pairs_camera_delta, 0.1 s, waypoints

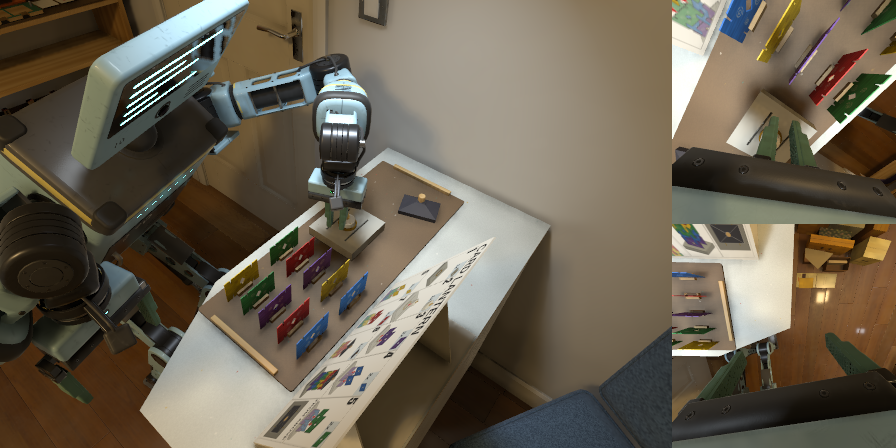R -286 169 556, -3 69 72, -43 64 -64, 110. L 0 -5 923, -3 70 72, -96 -22 17, 17. Base. Camera 757, 3 -69 -72

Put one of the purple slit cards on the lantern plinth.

R: position x=+0 y=+0 z=+0 | L: position x=-16 y=+22 z=-23 rotation rx=-0.2 ry=+5.9 rz=+6.1 | base forward=+0 left=+0 turn_left=+0.0
